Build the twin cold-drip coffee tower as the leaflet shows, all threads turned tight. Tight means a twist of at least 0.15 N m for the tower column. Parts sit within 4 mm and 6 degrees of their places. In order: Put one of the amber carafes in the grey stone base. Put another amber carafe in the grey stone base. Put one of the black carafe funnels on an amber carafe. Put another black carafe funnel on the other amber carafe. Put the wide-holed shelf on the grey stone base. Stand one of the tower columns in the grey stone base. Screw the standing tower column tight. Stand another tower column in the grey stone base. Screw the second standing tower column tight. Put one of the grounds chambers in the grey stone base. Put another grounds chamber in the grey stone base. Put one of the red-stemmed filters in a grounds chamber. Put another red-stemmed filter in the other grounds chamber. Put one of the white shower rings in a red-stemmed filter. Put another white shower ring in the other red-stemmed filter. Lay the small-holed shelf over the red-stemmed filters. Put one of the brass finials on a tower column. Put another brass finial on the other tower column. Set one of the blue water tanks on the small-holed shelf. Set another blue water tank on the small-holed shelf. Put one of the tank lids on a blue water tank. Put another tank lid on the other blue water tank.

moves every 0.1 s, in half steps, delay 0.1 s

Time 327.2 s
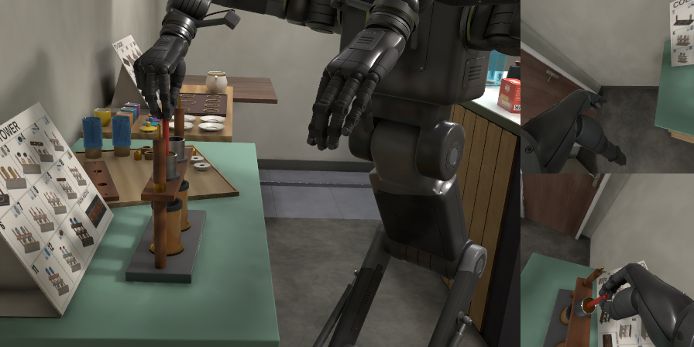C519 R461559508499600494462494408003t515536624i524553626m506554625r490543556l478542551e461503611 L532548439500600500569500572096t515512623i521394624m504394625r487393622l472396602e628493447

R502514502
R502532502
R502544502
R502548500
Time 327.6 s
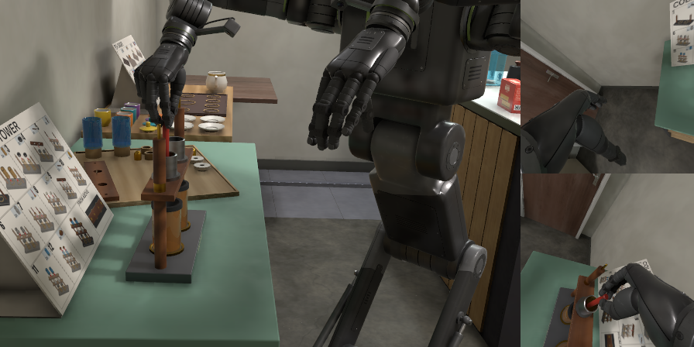C519 R461564508499600494462494408003t515536624i524553626m506554625r490543556l478542551e461505611 L532548439500600500569500572096t515512623i521394624m504394625r487393622l472396602e628493447

R500548500e498514490
R502540502
R502528502
R502516502
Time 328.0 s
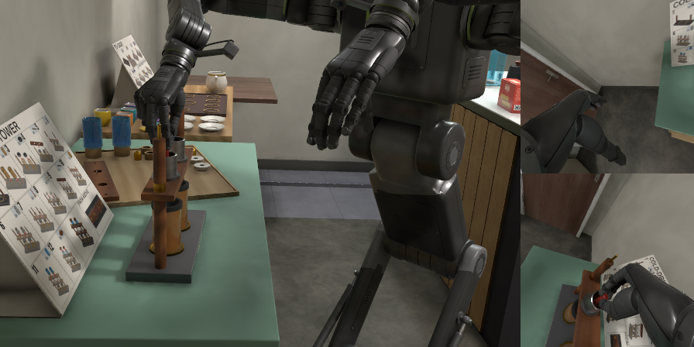C519 R461574508499600494462494408003t514536624i524553626m506554625r490543556l478542551e460508609 L532548439500600500569500572096t515512623i521394624m504394625r487393622l472396602e628492447

R502506502
hold
hold
R502500500
Rt501508498i499495498m500496498
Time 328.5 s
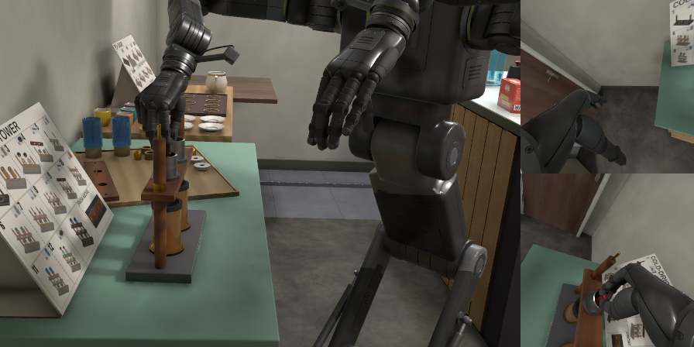C519 R461576508499600494462494408002t514536624i524553626m506554625r490543556l478542551e460509609 L532548439500600500569500573096t515512623i521394624m504394625r487393622l472396602e628493447

Rt500503499i500498499m500499499
R502500502t500499500i500501500m500501500
Rt500499500i500502500m500501500
Rt500498500i500502500m500502500
Rt500498500i500503500m500503500
R502496502t500494500i500507500m500508500r500499501l500499501
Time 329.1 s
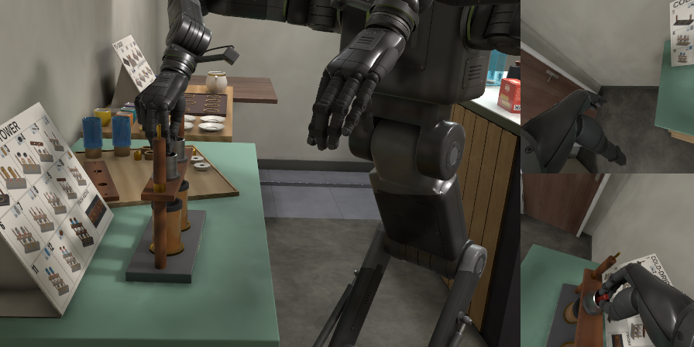C519 R461576508499600494462494408006t514534624i524555625m506556625r490543556l478542551e460510609 L532548439500600500569500572096t515512623i521394624m504394625r487393622l472396602e628493447

R502482502t501488500i499514500m500512500r500499502l500500503
R500466500t501487500i500512500r500498506l500499504
R492456500t501494500r500499504l501497504
R482456502t500501500r500499507l501498505
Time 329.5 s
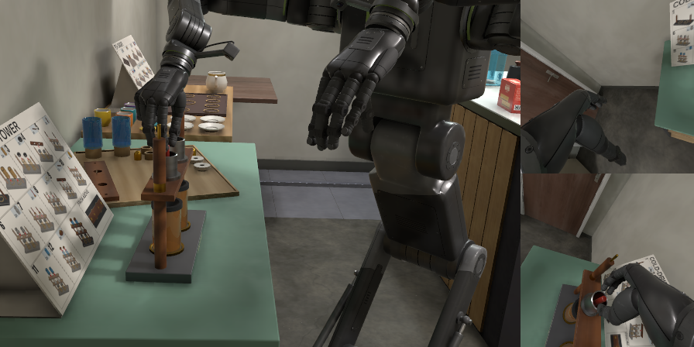C519 R461573508499600494462494408029t515523624i524567625m506567625r490542559l478541554e460508610 L532548439500600500569500572096t515512623i521394624m504394625r487393622l472396602e628493447

R478472516r500499505
R481490530502502500500r500499503
R483500540r500500502l500500501
R487502542500502500500r500500501
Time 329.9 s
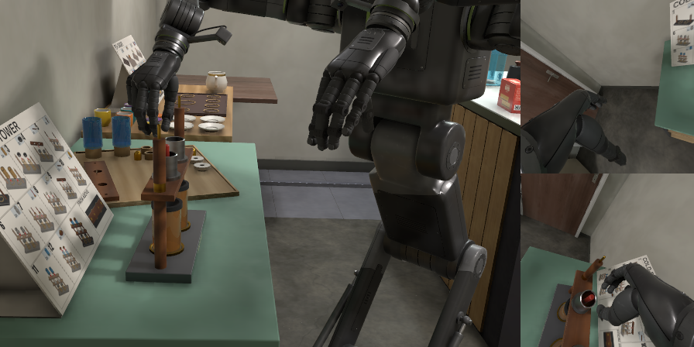C519 R457567511499600495462495408030t515524624i524569625m506569625r490540565l478539559e461507614 L532548439500600500569500572096t515512623i521394624m504394625r487393622l472396602e628493447

R489504544
R489504542e509500538
R491506542502502500500
R491506542
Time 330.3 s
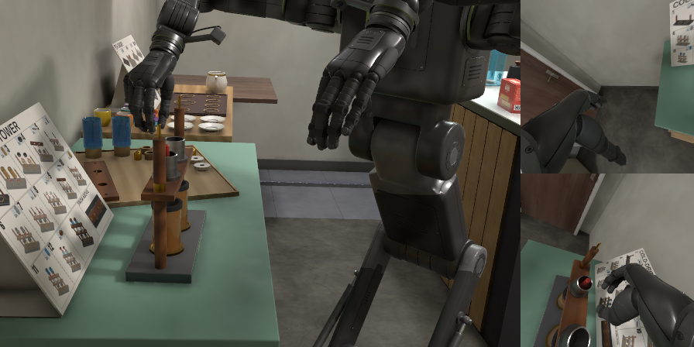C519 R454568520499600495461495408030t515524624i524569625m506569625r490540566l478539559e463508623 L532548439500600500569500572096t515512623i521394624m504394625r487393622l472396602e628492447

R491506542
R491506546500502498500
R485510566
R482514586500502500500
